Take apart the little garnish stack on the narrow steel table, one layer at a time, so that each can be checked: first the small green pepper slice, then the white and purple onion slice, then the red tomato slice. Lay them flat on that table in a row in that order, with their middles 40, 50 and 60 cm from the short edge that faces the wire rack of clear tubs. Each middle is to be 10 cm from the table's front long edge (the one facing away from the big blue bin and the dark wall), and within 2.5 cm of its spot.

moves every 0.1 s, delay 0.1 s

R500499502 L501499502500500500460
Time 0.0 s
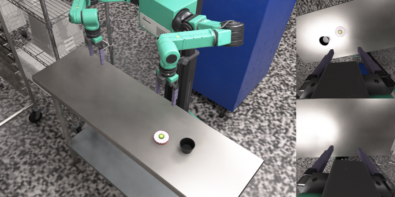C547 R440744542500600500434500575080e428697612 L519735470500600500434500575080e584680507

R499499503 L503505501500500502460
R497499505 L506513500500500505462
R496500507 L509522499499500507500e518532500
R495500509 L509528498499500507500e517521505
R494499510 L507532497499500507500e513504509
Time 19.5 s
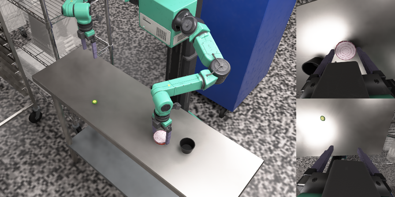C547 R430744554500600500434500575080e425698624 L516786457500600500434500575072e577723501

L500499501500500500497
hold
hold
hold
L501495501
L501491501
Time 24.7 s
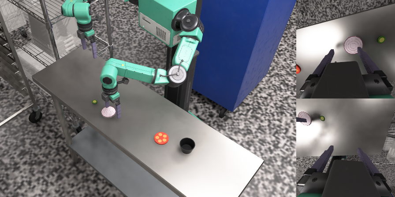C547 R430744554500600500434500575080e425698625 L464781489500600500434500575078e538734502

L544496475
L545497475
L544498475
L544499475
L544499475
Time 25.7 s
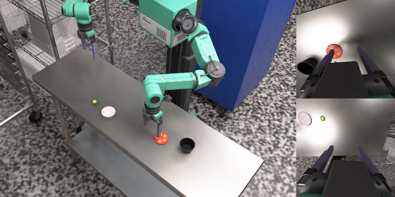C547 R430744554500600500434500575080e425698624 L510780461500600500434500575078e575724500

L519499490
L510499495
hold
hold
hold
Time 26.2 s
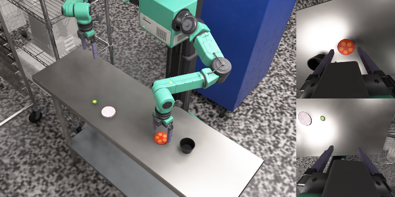C547 R430744554500600500434500575080e425698624 L517781456500600500434500575078e577722500

hold
hold
L500499502
hold
L500499502
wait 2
L500507501
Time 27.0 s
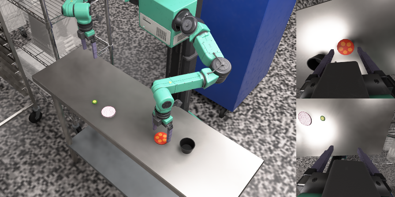C547 R430744554500600500434500575080e425698624 L516781457500600500434500575078e577722500

L500514501
L500514501
L500511501
L500507501
L500503502
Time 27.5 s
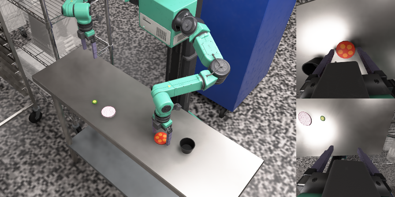C547 R430744554500600500434500575080e425698624 L516787456500600500434500575078e577724501

L501501502
hold
hold
L500499501500500500497
hold
hold
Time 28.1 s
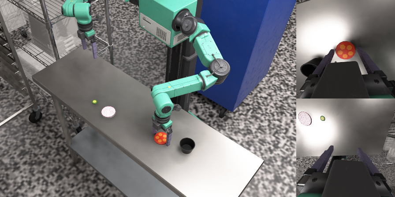C547 R430744554500600500434500575080e425698624 L516788457500600500434500575075e577724501

hold
L501498501500500500497
hold
L500499501500500500497
hold
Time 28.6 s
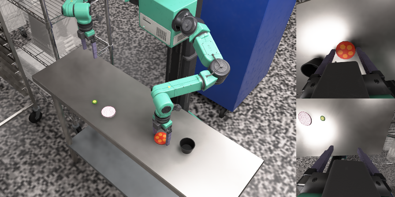C547 R430744554500600500434500575080e425698624 L516788456500600500434500575069e576724501

L500499502500500500497
hold
L501498501
L501496501
L501492501
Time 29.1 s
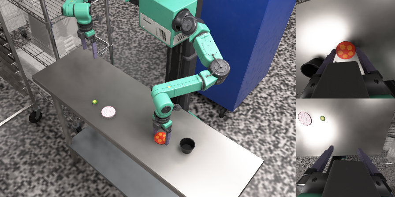C547 R430744554500600500434500575080e425698624 L516787457500600500434500575067e576724501

L500486501
L500482501
L501487502
hold
L500499501
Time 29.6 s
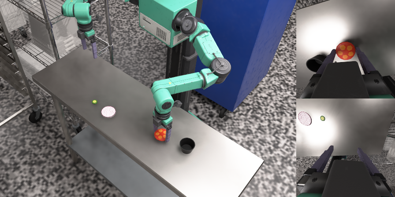C547 R430744554500600500434500575080e425698624 L516781457500600500434500575066e577722500

hold
L499499502
L492499506
L483499510
L471499515e482509497
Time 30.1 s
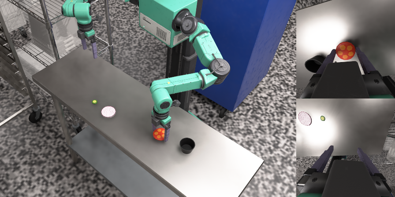C547 R430744554500600500434500575080e425698624 L513782458500600501434500575066e575724500

L462499520
L455499523
L452500525
L451500526
L452501525
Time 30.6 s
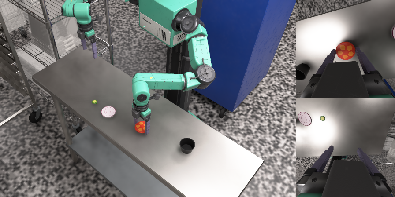C547 R430744554500600500434500575080e425698624 L489782470501600501434500575066e557731499

L457504523
L464506520499500501500
L475509514
L485510508
L494509504
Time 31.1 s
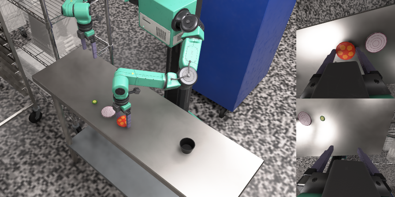C547 R430744554500600500434500575080e425698625 L472786479501600500434501575066e542735502

L499506502500500500514
L502503500500500500500
hold
hold
hold
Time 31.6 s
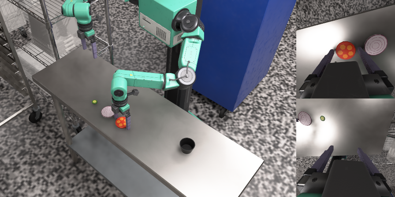C547 R430744554500600500434500575080e425698625 L471788479500600500434500575080e542736502

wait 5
L501494500
L502487501
L502478502
L503471503
L505466504e501487493
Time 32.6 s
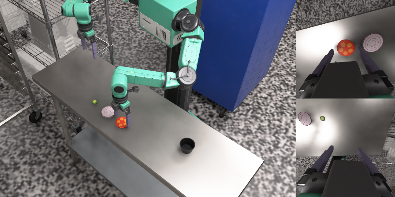C547 R430744554500600500434500575080e425698625 L472780479500600500434500575080e542733501

L506465505e503481491
L506471505e504480491
L505479505e504483493
L503489504
hold
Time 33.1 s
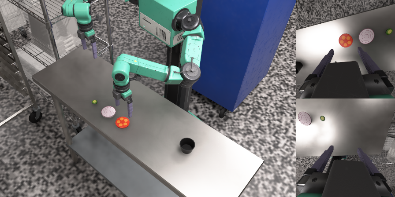C547 R430744554500600500434500575080e425698625 L474767481500600499434500575080e545725497

L501499501
hold
hold
hold
hold
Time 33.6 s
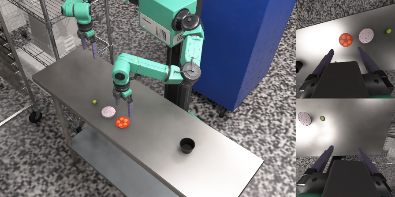C547 R430744554500600500434500575080e425698625 L474767481500600500434500575080e545725497

hold
hold
hold
hold
hold
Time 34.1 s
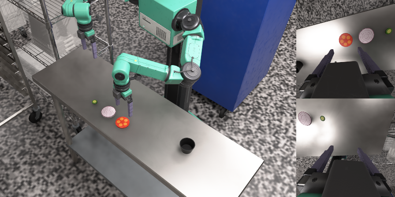C547 R430744554500600500434500575080e425698625 L474767481500600500434500575080e545725497

done
